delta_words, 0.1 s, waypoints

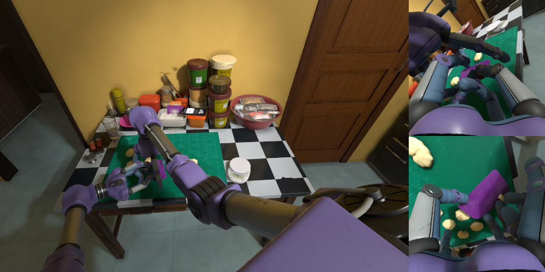R -228 689 602, 0 100 0, -94 0 -35, 55, tips 0 -38 169, 127 0 171, 0 37 168, -128 0 169. L -230 671 534, 81 19 56, 59 -13 -80, 0, tips 0 8 178, 35 0 179, 0 -11 179, 26 0 114. Camera 779, 0 65 76, 100 0 0

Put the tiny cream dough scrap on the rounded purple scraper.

R left 1 near 1 tipaway 0 close 16t500510494i499500500m501485492r500500500 L right 3 down 5 away 1 tipaway 0t500499500i500500500m500503498r500500500
